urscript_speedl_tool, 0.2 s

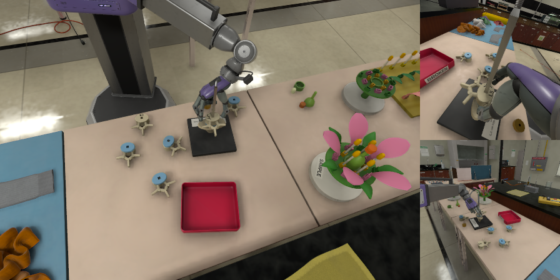R 44 660 493, 7 91 -40, -99 0 -17, 65, tips 15 7 122, 24 87 123, 7 88 123, -9 31 78, -18 32 70. Base. Camera 1551, 5 86 51, 100 -6 0

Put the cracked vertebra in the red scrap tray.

speedl(in_tool([0.004, 0.001, 0.007, 0.00, 0.00, 0.00]), a=5)
rq_move(75)
set_thumb([0.000, 0.000, 0.000])
set_index([0.000, 0.000, 0.000])
set_middle([0.000, 0.000, 0.000])
set_ring([0.000, 0.000, 0.000])
set_little([0.000, 0.000, 0.000])
set_base([0.000, 0.000, 0.00])
